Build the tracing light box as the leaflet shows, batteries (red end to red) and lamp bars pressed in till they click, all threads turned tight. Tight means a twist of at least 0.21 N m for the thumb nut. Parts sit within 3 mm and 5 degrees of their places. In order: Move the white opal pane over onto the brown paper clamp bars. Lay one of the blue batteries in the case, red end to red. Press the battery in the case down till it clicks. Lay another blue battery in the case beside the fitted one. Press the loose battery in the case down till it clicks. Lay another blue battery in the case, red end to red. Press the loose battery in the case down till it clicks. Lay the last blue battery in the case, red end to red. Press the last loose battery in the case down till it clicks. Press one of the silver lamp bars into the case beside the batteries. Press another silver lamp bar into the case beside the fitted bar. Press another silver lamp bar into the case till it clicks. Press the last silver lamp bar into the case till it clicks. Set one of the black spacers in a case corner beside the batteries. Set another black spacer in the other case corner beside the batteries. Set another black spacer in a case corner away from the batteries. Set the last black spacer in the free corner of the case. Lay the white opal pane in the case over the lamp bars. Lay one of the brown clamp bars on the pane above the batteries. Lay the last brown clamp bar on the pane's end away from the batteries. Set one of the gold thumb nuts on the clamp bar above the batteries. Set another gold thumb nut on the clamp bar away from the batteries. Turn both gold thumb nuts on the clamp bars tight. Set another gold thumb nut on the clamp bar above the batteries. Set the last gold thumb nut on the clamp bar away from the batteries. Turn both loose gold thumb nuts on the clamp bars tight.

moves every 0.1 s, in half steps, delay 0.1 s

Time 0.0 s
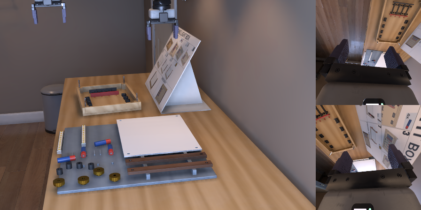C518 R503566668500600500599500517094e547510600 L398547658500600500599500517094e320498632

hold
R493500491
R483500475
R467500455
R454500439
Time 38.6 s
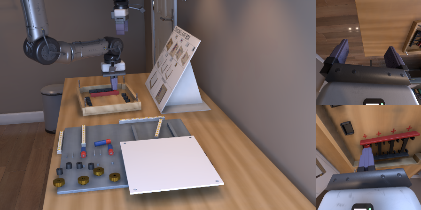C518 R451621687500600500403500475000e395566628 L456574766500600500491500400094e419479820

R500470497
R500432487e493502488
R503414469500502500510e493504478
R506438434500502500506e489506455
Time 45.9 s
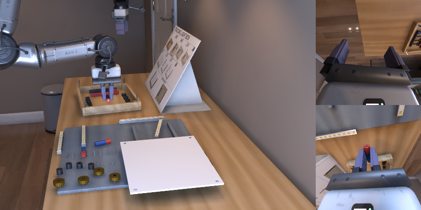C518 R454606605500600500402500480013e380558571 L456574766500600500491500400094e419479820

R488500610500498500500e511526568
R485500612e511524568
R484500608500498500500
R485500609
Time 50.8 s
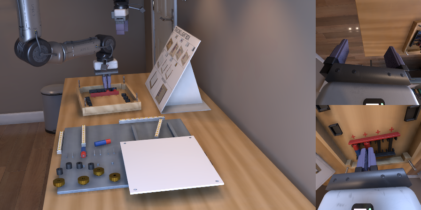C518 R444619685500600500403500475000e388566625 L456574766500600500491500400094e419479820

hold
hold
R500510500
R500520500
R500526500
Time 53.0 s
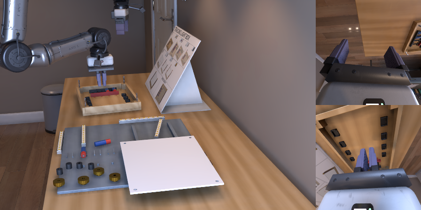C518 R444606645500600500403500477008e379565595 L456574766500600500491500400094e419480820

R501502392498502501504e482474423
R501502392500502500500e482470423
R502500391499502498500e482466423
R502500391e483462427
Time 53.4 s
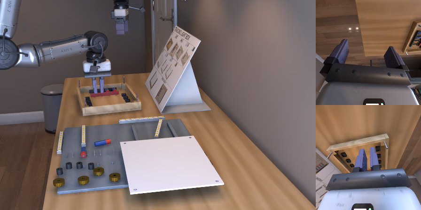C518 R444607622500600500402500478012e374560579 L456574766500600500491500400094e419480820

R501500392500502500504e484458428
R501500392e485456433
R501500392500502500500e487456436
R501502392e488454438
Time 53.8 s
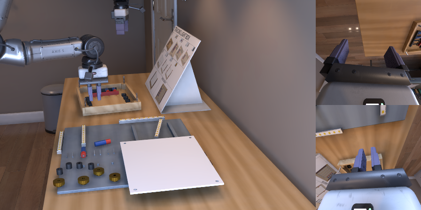C518 R444606596500600500402500480016e370549560 L456574766500600500491500400094e419479820

R501500392500502500504e491452443
R502500391498504501500e492452448
R502500391e494452451
R501500392e497454454
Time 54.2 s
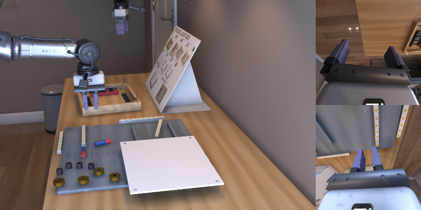C518 R444607573500600500402500482020e368539548 L456574766500600500491500400094e419479820

R501500392500502500504e498456458
R501500392e501460463
R501502392499502498500e504462466
R502510396
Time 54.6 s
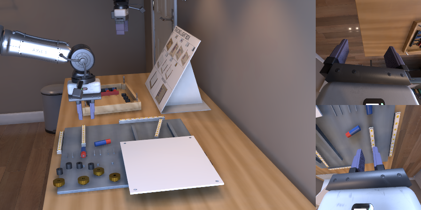C518 R444606550500600500402500483024e368530540 L456574766500600500491500400094e419479820

R501518405500502500500
R502530435
R501538469500500500503
R499530493
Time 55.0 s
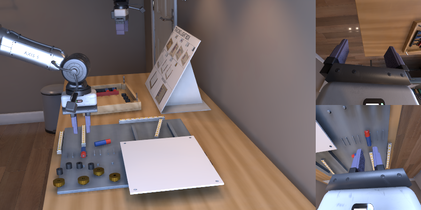C518 R444611533500600500401500484024e371529539 L456574766500600500491500400094e419479820

hold
hold
hold
hold
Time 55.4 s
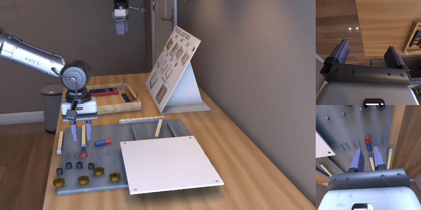C518 R444614533500600500401500483027e371530539 L456574766500600500491500400094e419479820

hold
hold
R498512501
R500526500
R501538502
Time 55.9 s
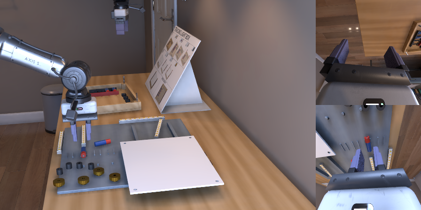C518 R444615533500600500401500483027e371530540 L456574766500600500491500400094e419479820

R503540500
R500538500
R499530498
R500518500
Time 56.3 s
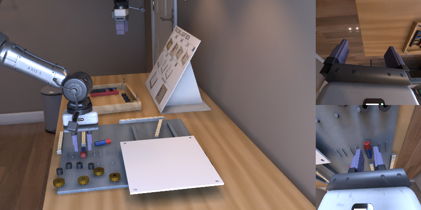C518 R444623533500600500401500483027e374535543 L456574766500600500491500400094e419480820

hold
hold
R499500498500502500473
hold
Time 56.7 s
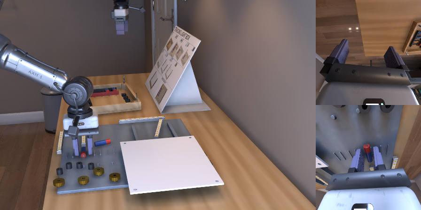C518 R444625533500600500401500484027e375537544 L456574766500600500491500400094e419480820

hold
hold
hold
hold
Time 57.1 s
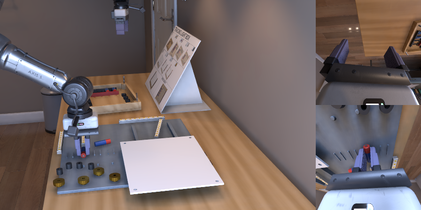C518 R444625533500600500401500484013e375537544 L456574766500600500491500400094e419480820

hold
hold
R500478500
R500452503
R499424506
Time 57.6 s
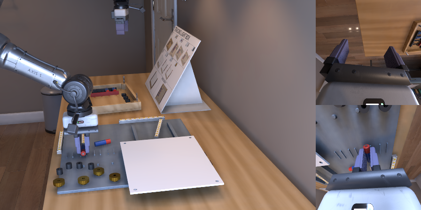C518 R444622533500600500401500484013e374536543 L456574766500600500491500400094e419480820

R499412518
R498434552500498500500
R496466588
R493490613500498500500
